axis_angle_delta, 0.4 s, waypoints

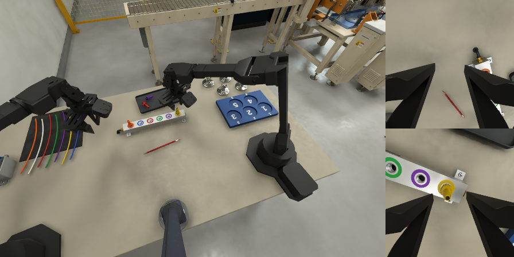R 415 -172 84, 6 -7 -100, 35 -93 8, 43. L 379 166 151, 0 -1 -100, 85 -52 0, 38. Camera -94 -29 657, 52 -23 -82, -40 -92 0

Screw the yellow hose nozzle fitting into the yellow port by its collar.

right position: 0.1 0.0 -1.0; rotation: 0.45 0.41 0.79 7.9
left position: 0.0 0.0 0.0
